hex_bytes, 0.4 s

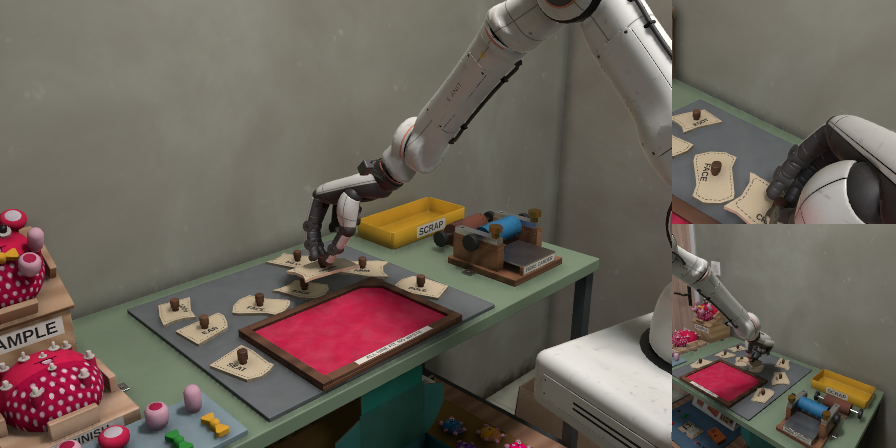R -43 516 1252, -29 95 -13, -69 -12 71, 6, tips 22 54 176, 34 81 178, 8 83 178, -15 60 80, -31 59 72. Camera 1416, -1 34 94, 100 4 0

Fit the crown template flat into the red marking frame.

6AE4DB7BD8407F573EFFF800800800800800800800800800800800800800800800
